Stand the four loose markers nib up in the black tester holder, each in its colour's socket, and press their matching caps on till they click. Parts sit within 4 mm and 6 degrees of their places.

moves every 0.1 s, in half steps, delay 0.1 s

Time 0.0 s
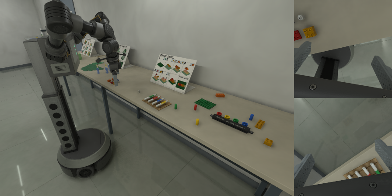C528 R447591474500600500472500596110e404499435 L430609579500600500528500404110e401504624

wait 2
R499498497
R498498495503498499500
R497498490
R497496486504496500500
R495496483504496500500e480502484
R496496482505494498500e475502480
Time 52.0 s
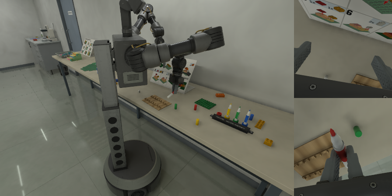C528 R552621489500600500539500408014e579524442 L525604594499600500574501433110e501492632

R588474451513518464500
R589474450511518464500e488478429
R589474450511516464500e483476436
R589472450509516463500e479466446
R587472449509516463500e479470452
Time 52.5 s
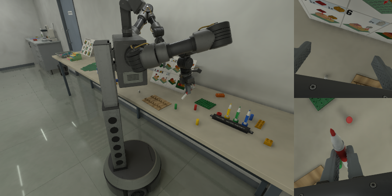C528 R574614476531595509525501403014e576518424 L525604594499600500574501433110e501492632

R587470449507518462500
R588470447507518462500
R590470446506518462500
R588472445503516463500
R586476444503516463500
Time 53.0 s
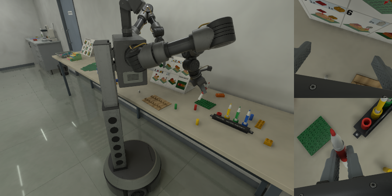C528 R596607463560580507511500401014e572517411 L525604594499600500574501433110e501492632

R586490446503518463500
R583510447501518462500
R565544458499514468500e519564505
R545572472499510474500e524576517
R522576487499506485500e520582514
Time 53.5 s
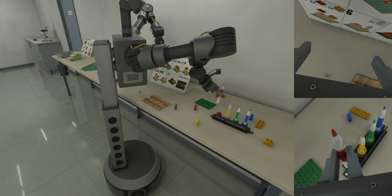C528 R613610452579561499499500400014e575530408 L525604594499600500574501433110e501492632

R508564496
R500538500
hold
R497502501
hold
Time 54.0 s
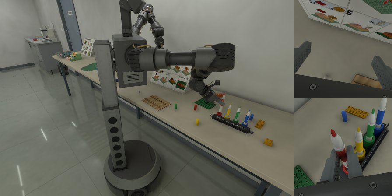C528 R615621451582557497497500400014e576539408 L525604593499600500574501433110e501492632

hold
hold
hold
R499500502
hold
hold
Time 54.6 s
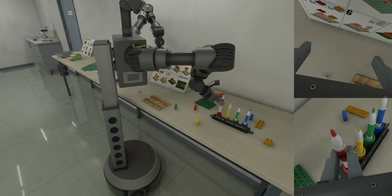C528 R615621451582558497497500400014e576539409 L525604594499600500574501433110e501492632

hold
R498510499
R498518499
R498528499
R500532500e497538480
